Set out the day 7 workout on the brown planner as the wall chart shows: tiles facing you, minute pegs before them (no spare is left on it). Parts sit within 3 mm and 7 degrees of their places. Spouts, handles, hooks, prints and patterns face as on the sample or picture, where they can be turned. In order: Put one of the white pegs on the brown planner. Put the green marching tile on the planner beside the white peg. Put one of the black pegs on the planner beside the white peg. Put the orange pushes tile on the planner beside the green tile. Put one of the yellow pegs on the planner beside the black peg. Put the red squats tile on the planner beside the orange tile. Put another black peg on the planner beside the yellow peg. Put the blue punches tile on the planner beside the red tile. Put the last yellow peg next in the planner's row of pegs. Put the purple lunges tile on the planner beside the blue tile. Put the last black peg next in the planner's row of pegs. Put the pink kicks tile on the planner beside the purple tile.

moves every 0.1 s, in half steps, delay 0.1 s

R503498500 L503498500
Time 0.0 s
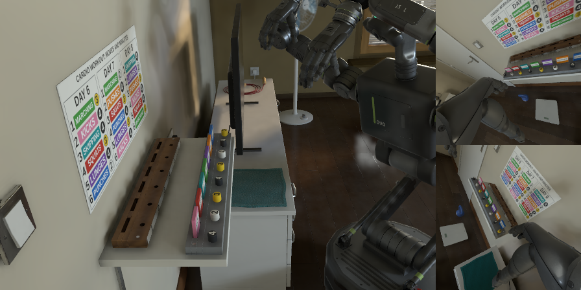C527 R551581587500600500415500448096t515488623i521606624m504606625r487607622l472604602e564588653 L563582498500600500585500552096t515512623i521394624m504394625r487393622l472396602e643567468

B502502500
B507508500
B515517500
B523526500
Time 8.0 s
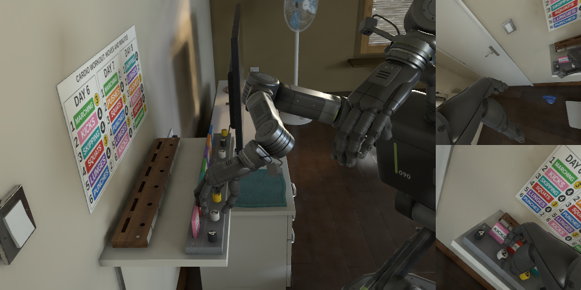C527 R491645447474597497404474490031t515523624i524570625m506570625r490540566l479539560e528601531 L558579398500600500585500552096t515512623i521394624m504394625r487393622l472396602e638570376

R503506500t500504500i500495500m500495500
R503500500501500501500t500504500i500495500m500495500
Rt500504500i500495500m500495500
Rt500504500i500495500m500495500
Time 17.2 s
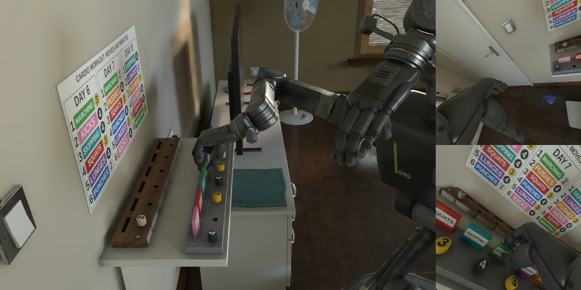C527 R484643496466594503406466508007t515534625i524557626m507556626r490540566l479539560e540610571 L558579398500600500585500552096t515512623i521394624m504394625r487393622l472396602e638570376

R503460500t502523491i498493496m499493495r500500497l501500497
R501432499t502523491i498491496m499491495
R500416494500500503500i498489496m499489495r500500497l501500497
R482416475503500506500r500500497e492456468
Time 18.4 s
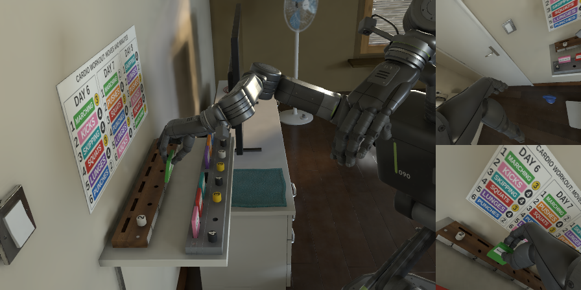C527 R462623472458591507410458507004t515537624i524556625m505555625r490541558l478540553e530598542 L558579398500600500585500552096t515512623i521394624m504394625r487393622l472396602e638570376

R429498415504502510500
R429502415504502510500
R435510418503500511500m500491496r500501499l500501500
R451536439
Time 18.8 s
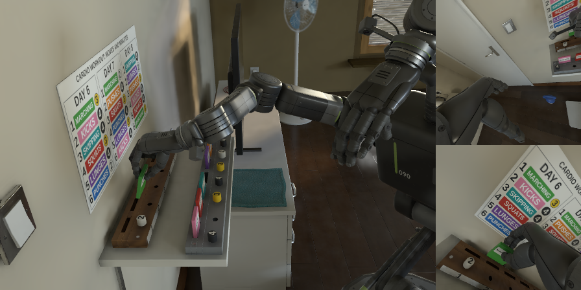C527 R447623455454588511412453507004t515537624i524556625m505555625r490542557l478541551e528599519 L558579398500600500585500552096t515512623i521394624m504394625r487393622l472396602e638570376

R469560462
R486564486
R496550499
R501526501
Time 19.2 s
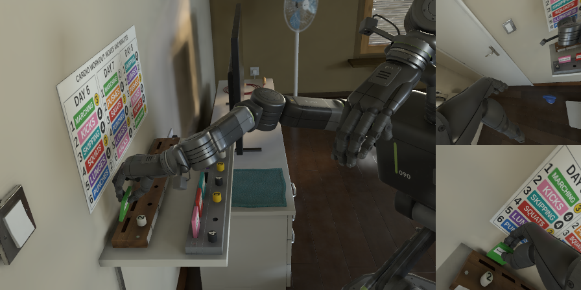C527 R439633446451587511413451506004t515537624i524556625m506556625r490542556l478542551e528606506 L558579398500600500585500552096t515512623i521394624m504394625r487393622l472396602e639570376

R503510503
hold
hold
hold
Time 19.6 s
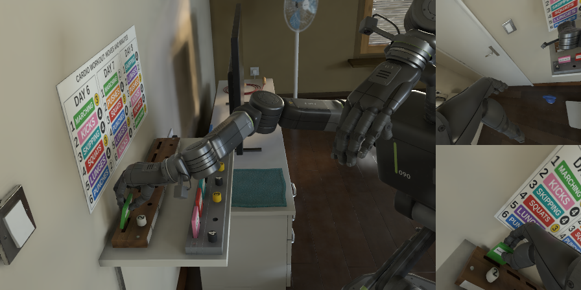C527 R439637446451586511414450506004t515537624i524556625m506556625r490542556l478542551e528608506 L558579398500600500585500552096t515512623i521394624m504394625r487393622l472396602e639570376

R501504501501500499500
R503508500503500497500
R503510500
R504506501
R506504500
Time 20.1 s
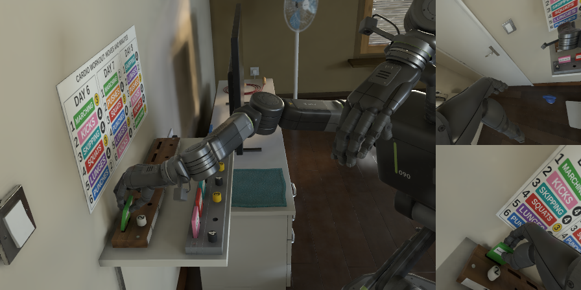C527 R439638446452587512413451505004t515537624i524556625m506556625r490542556l478542551e528608506 L558579398500600500585500552096t515512623i521394624m504394625r487393622l472396602e639570376

R508500497
R508498494
R507498496
R500498500497498492500
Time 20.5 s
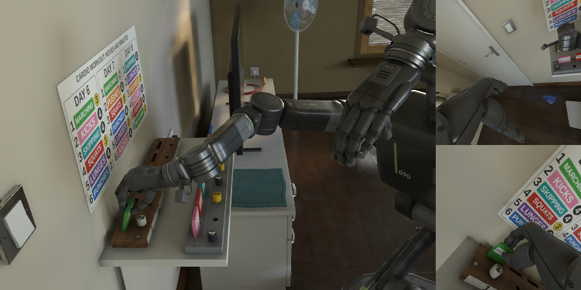C527 R440639445452587512413451505004t515537624i524555625m506556625r490542556l478542551e528609506 L558579398500600500585500552096t515512623i521394624m504394625r487393622l472396602e639570376

R492500503494498480500
R482504507491498472500
R480508509491498472500
R487506507493500482500
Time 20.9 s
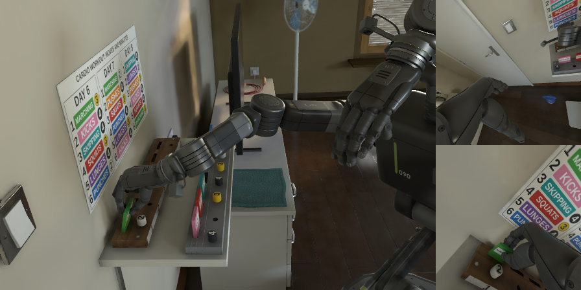C527 R438640445462592509408461506004t515537624i524555625m506555625r490542556l478542551e528609503 L558579398500600500585500552096t515512623i521394624m504394625r487393622l472396602e639570376

hold
hold
R504498501500500500500
hold
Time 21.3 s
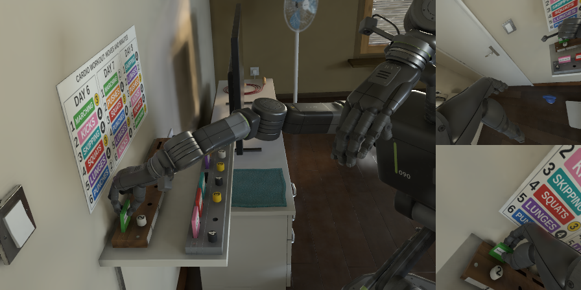C527 R436641446470595505405469507004t515537624i524555625m506556625r490542556l478542551e529610500 L558579398500600500585500552096t515512623i521394624m504394625r487393622l472396602e639570376

hold
R496504504498500496500
R490512507496500493500t502517494i498492497m500493497
R492510506494500494500t501506498i499497499m500498499
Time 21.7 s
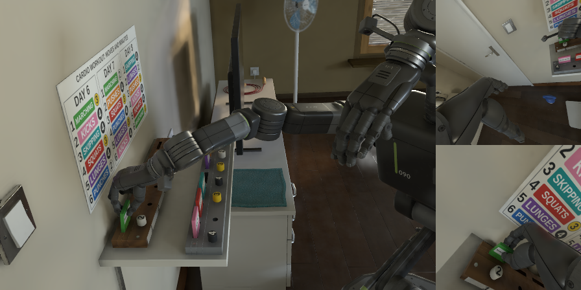C527 R436641446471596505405470507004t515537624i524555625m506556625r490542556l478542551e529610499 L558579398500600500585500552096t515512623i521394624m504394625r487393622l472396602e639570376

Rt500499500i500501500m500501500
R503498503t500499500i500501500
Rt500499500i500502500m500502500
Rt500498500i500502500m500502500
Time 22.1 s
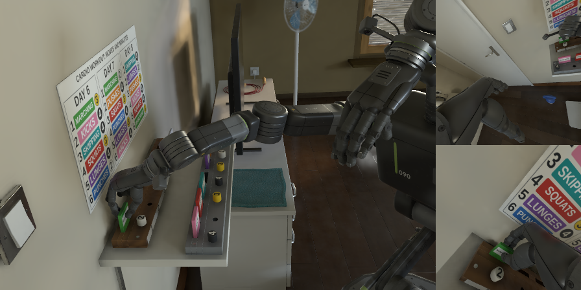C527 R435643447473596503404473508007t515535625i524557625m506557625r490542556l478542551e530612498 L558579398500600500585500552096t515512623i521394624m504394625r487393622l472396602e639570376

Rt500495500i500506500m500506500r500499501l500499501
Rr500497503l500500503
Rt500497500r500498506l500499504
Rl501498506
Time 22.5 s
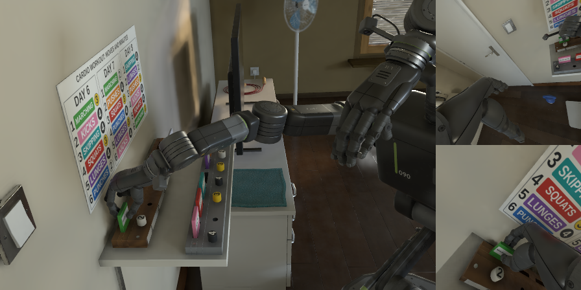C527 R435643447473596503404473508016t515531625i524562625m506562625r490541557l478541552e529612498 L558579398500600500585500552096t515512623i521394624m504394625r487393622l472396602e639570376

R503494503
R504478501r500500502l501499502
R508460500500498500500t500498500i500502500m500502500r500500502l500500502
R530446492500494500500t500493500i500507500m500507500r500500502
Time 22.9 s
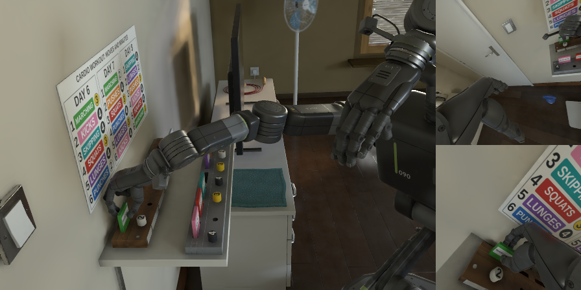C527 R435642447473596503404473508018t515530625i524563625m506563626r490540562l478539558e530611498 L558579398500600500585500552096t515512623i521394624m504394625r487393622l472396602e639570376

R555444483500490500500r500500502
R582460476500490500500r500500502
R600482471500490500500r500500502l501499501
R610498467500492497500
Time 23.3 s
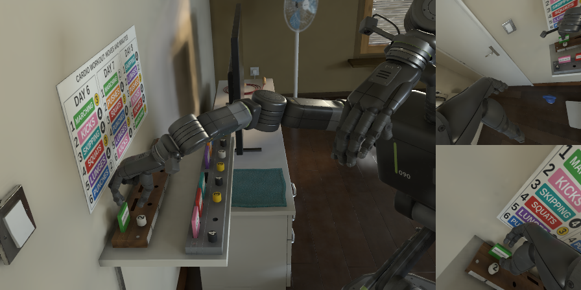C527 R444632443473596501404473503031t515524625i524570625m506570626r490540565l478540559e529605505 L558579398500600500585500552096t515512623i521394624m504394625r487393622l472396602e639570376

R611500465500492497500
R610498464499492499500
R610498464499490499500
R608498465500490497500
